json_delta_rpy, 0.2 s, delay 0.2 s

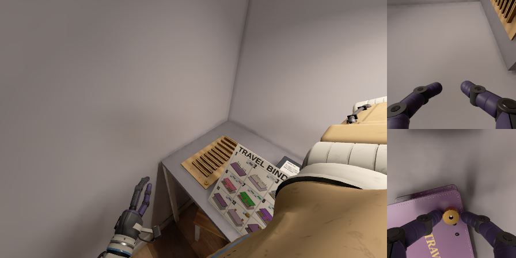R -90 -727 66, 0 0 -100, -2 -100 0, 25, tips 0 -21 146, 0 20 147. L 369 -108 229, 66 -75 0, 0 0 -100, 24, tips 0 20 146, 0 -20 146. Base. Head -40 39. Camera 77 -60 671, 59 -50 -63, -65 -76 0

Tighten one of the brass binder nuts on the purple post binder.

{"right": {"grip": 0.13, "thumb": {"thumb_x": 0.0, "thumb_y": 3.4, "thumb_z": -0.2}, "index": {"index_x": 0.0, "index_y": -4.3, "index_z": 0.1}}}
